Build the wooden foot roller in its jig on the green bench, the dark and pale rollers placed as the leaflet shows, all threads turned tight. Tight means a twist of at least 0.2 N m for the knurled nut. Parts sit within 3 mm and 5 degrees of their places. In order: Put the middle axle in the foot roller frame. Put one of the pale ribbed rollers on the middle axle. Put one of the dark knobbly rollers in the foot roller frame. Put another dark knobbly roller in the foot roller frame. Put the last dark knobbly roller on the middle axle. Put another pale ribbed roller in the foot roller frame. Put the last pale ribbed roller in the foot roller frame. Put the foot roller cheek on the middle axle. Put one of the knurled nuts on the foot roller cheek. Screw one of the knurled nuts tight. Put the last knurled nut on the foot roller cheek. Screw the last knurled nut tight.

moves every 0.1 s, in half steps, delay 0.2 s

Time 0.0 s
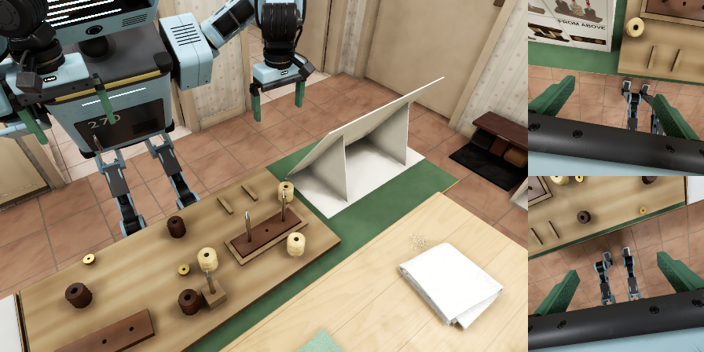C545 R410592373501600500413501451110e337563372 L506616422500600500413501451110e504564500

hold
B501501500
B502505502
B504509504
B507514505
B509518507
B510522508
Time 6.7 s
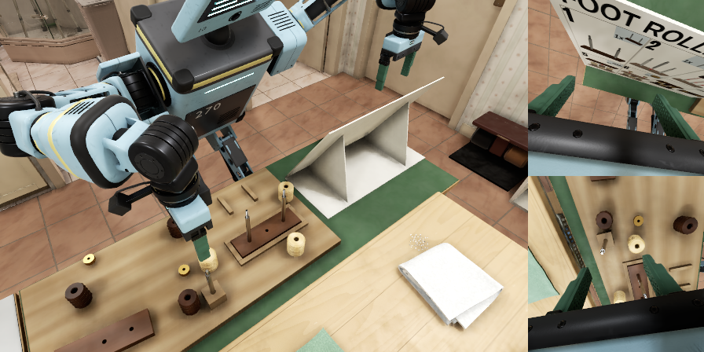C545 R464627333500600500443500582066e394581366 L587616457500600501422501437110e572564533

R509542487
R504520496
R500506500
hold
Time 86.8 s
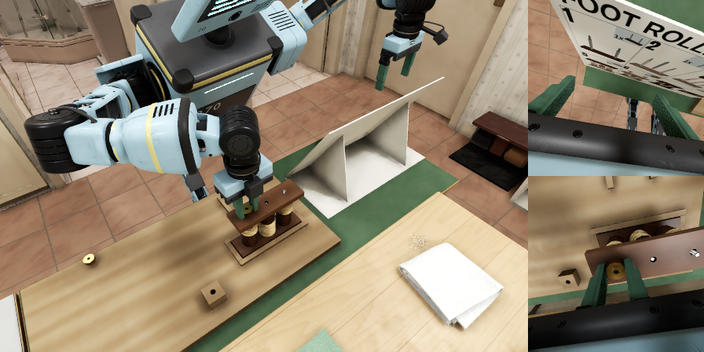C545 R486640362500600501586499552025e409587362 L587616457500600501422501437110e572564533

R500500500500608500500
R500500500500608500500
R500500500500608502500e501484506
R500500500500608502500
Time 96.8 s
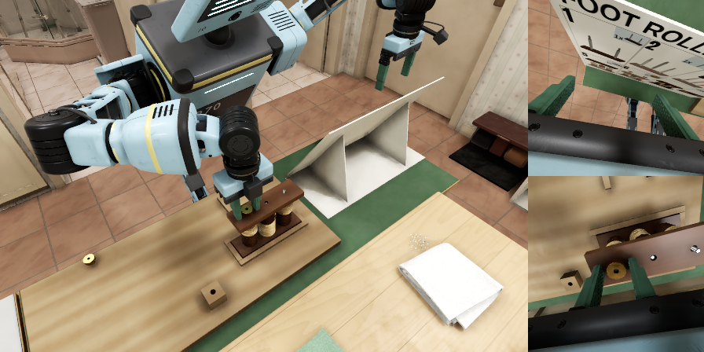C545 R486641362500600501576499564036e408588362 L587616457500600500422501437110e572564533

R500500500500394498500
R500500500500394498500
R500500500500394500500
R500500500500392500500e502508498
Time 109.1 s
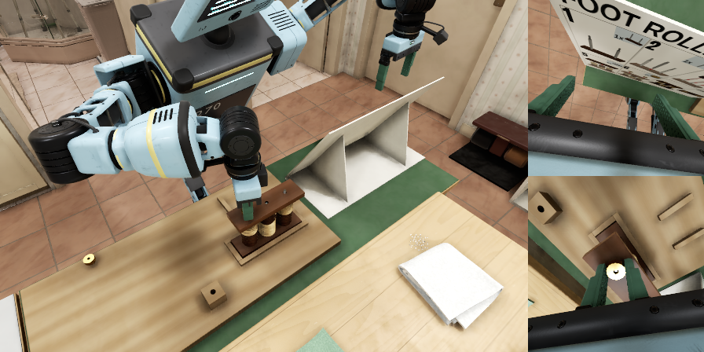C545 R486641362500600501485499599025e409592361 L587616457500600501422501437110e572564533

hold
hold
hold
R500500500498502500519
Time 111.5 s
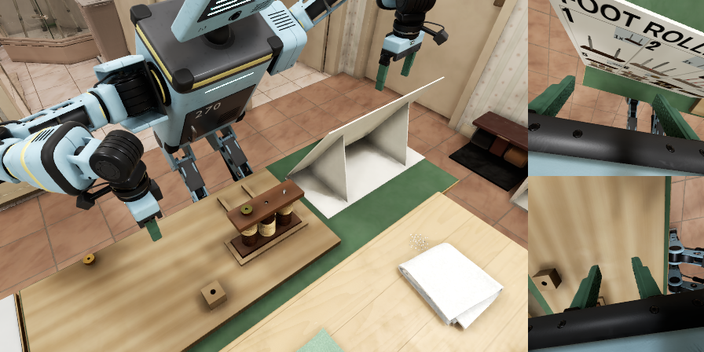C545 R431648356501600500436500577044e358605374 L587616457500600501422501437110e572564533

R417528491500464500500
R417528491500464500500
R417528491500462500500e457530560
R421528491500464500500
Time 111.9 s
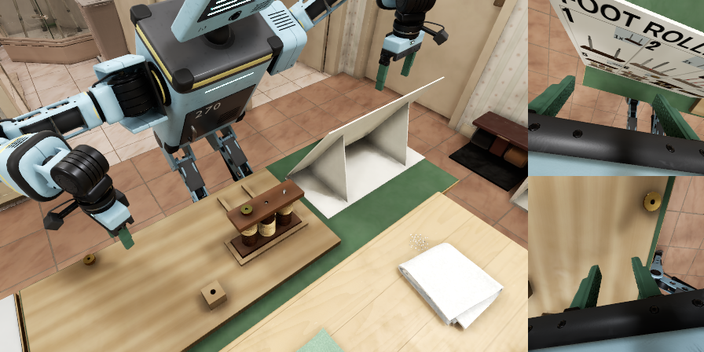C545 R412655354500600500417500556044e345612386 L587616457500600500422501437110e572564533

R427526492500466500500
R437522493500472502500
R453516496500480502500
R472508496498488500500
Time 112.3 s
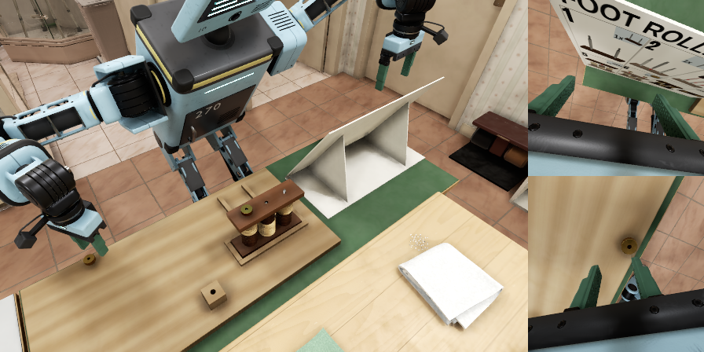C545 R395660353500600500405500532044e336617399 L587616457500600500422501437110e572564533

hold
R498500500500498500500
hold
hold
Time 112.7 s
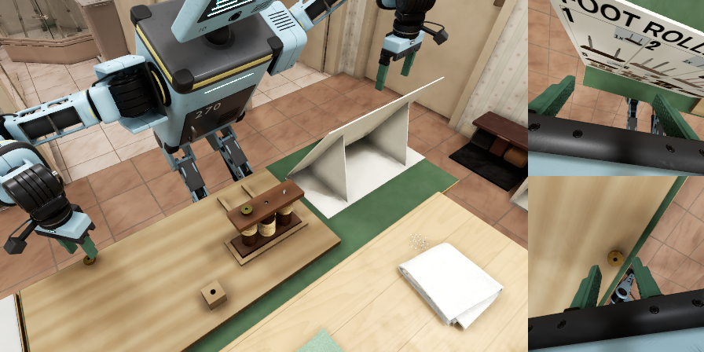C545 R390662352500600499403500525044e333618404 L587616457500600500422501437110e572564533

R500520500
R502538498500502502500
R502540498e500504500
R500532500500500500500e500508502
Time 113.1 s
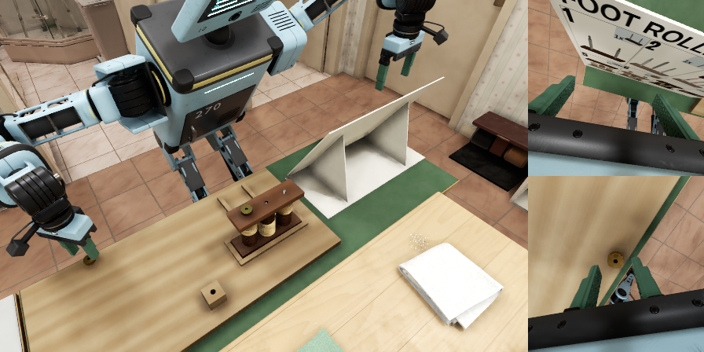C545 R390665352500600500403500524044e333618404 L587616457500600501422501437110e572564533

R498518500
R500508500
hold
hold
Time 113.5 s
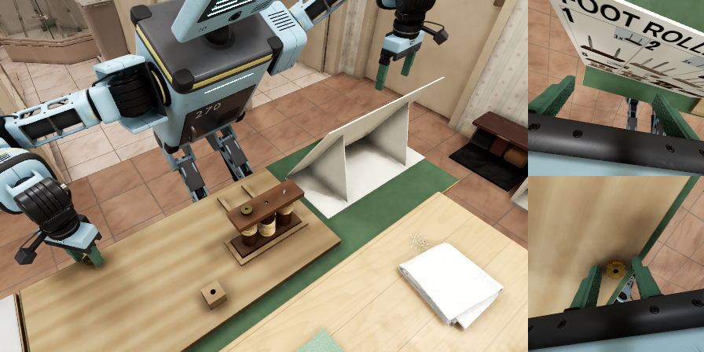C545 R390671352500600500403500525044e333619404 L587616457500600500422501437110e572564533

R500500500500500500460
R500500500500500500460
R500500500500500500460
hold
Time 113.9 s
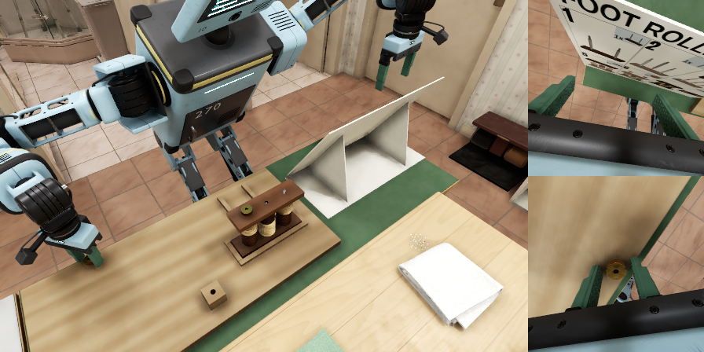C545 R390671352499600500403500525034e333619404 L587616457500600501422501437110e572564533

hold
hold
R504476500500498500500
R512454503500494500500
R539450509500482500500
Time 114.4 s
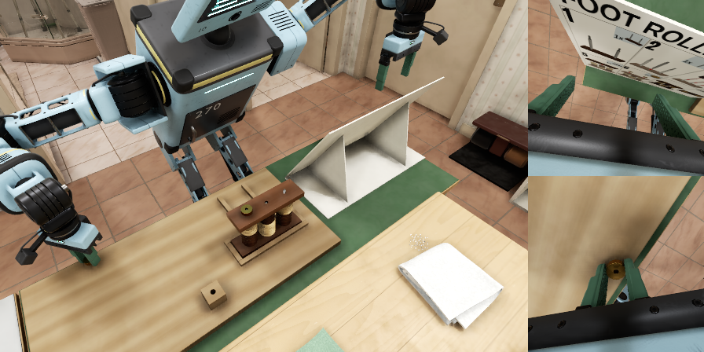C545 R390671352499600500403499525025e333619404 L587616457500600501422501437110e572564533

R565458515500470500500
R582466517500464500500
R586472519502464500500
R586474519502464500500
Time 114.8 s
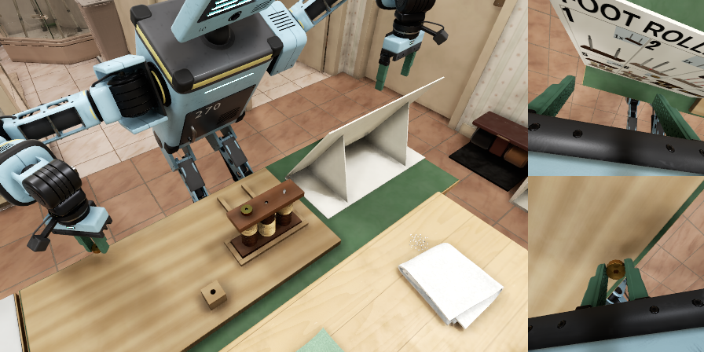C545 R401660354500600499400500508025e336617398 L587616457500600501422501437110e572564533

R586474519500464500500
R586472519500464498500
R586472519500464498500
R586474519500464500500e568466448
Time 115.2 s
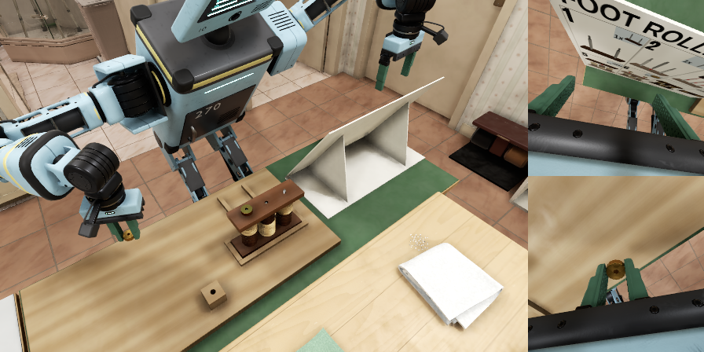C545 R420655358499600500402499480025e346611385 L587616457500600501422501437110e572564533

R586474519500464500500e574464450
R586474517500464498500e575462458
R586474519500464498500e577466461
R586472519500464500500
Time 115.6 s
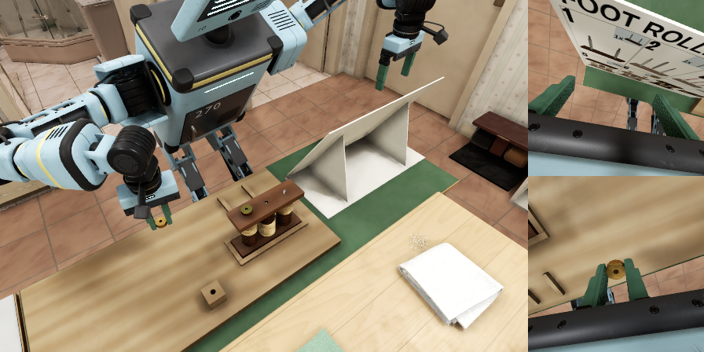C545 R439649362500600500411500454025e361604373 L587616457500600501422501437110e572563533

R586474519500464500500
R586474519500464500500
R586474519500464498500
R586474519500464498500e585470489
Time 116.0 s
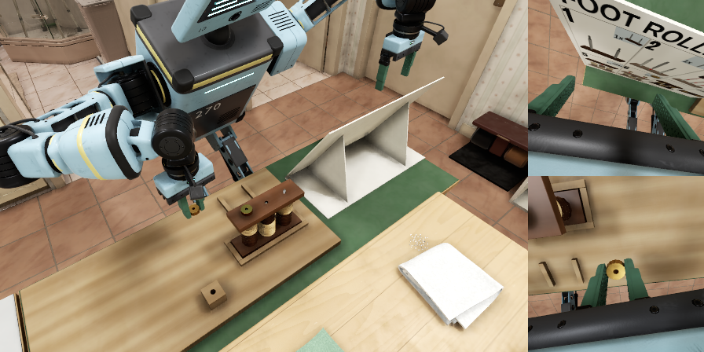C545 R458643366500600500427500431025e379597365 L587616457500600501422501437110e572564533

R586474519500464498500
R586472519500464500500
R586474519500464500500
R586474519500464498500
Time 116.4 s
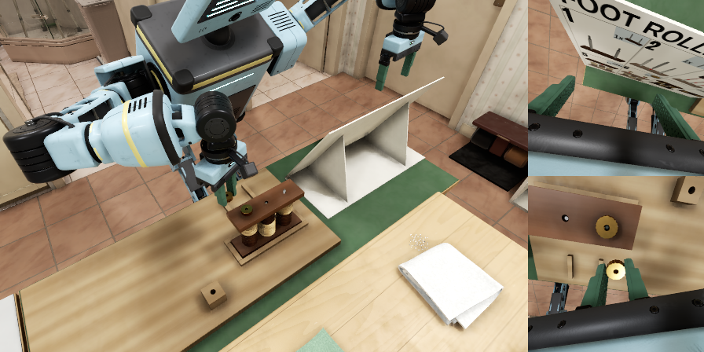C545 R477637371500600500449500414025e398592361 L587616457500600501422501437110e572564533

R584474519500466498500
R580476517500468500500e580482517
R574478516500470500500e572482520
R557482513500476498500
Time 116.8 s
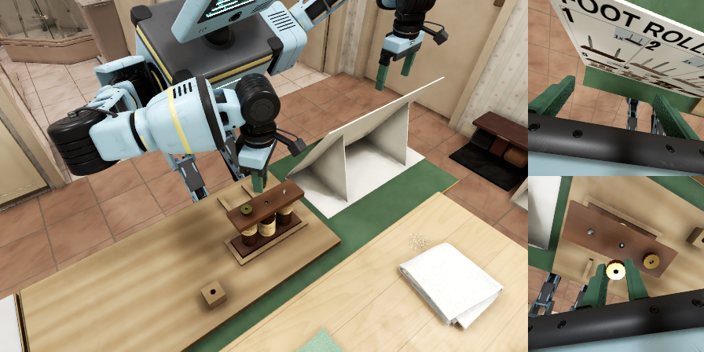C545 R496632375500600501474501404025e418589363 L587616457500600501422501437110e572564533

R539488509500484498500
R518494502500492500500
hold
hold
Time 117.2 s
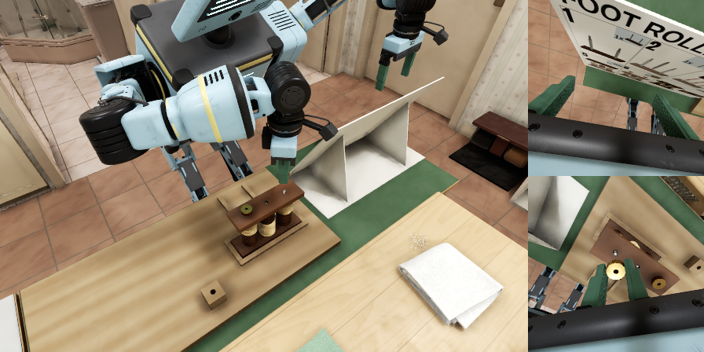C545 R507628377500600501490501401025e431586366 L587616457500600501422501437110e572564533

hold
R500500500
R500520500
R500556500
R500564500
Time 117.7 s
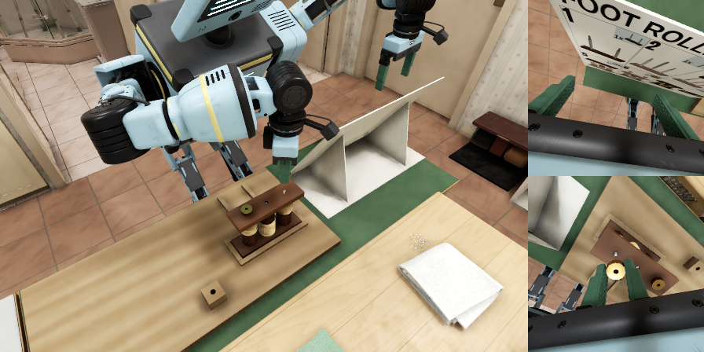C545 R508628377500600501490501401025e432586367 L587616457500600501422501437110e572564533

R500540500
R500516500
R500508500
R500506500
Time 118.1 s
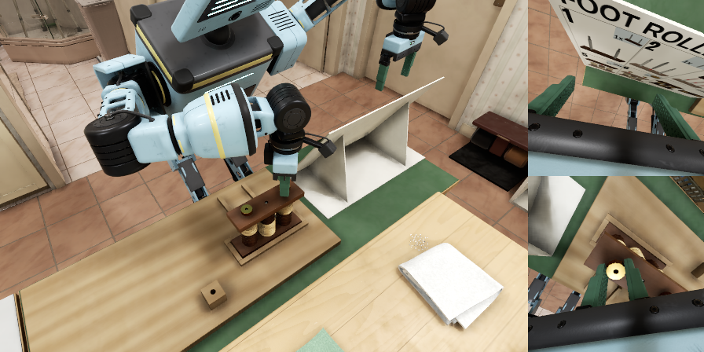C545 R508639377500600501490501401025e431591365 L587616457500600501422501437110e572564533

R500504500
hold
hold
R500502500500544500500e496488502
R500502500500590500500
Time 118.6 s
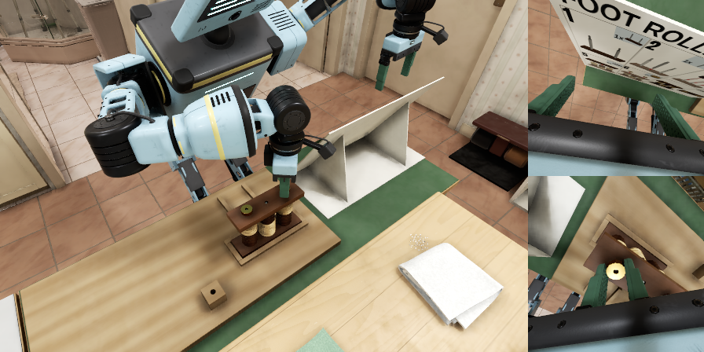C545 R508640377500600501490501401025e431592365 L587616457500600501422501437110e572564533

R500502500500606500500
R500502500500606500500
R500502500500606500500e498484504
R500502500500606502500
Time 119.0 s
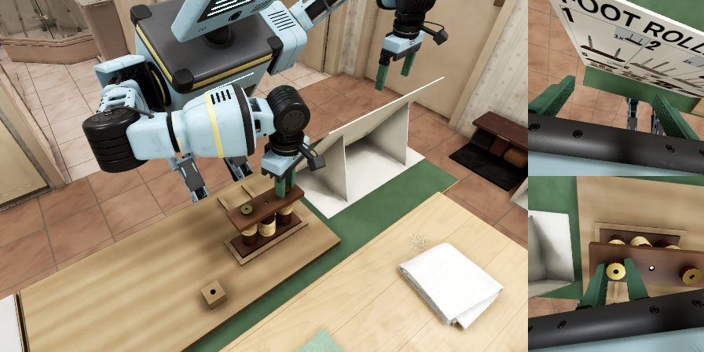C545 R508640377501600501433501426025e431590365 L587616457500600501422501437110e572564533

R500502500500606502500
R500502500500606502500
R500502500500608502500e501484506
R500502500500608502500
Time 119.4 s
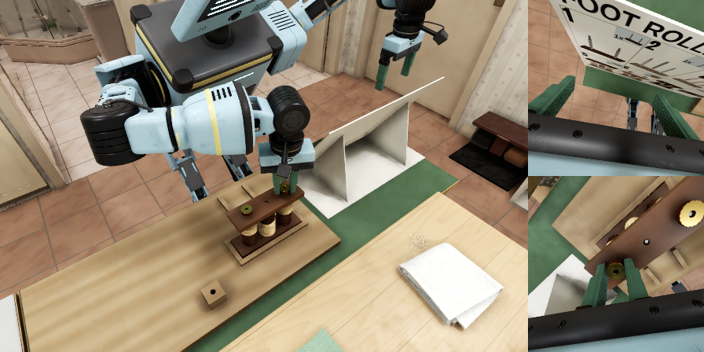C545 R507640377500600501400500498025e431587366 L587616457500600501422501437110e572564533

R500502500500606502500
R500502500500606502500e501480508
R500502500500606502500
R500502500500606502500
